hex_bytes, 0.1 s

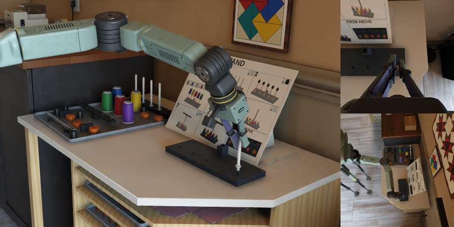R 197 424 1134, 38 87 32, 62 2 -78, 6. Base. Camera 538, 1 30 95, 100 -2 0

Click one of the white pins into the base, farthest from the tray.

7E1802838800800800FF1800800800
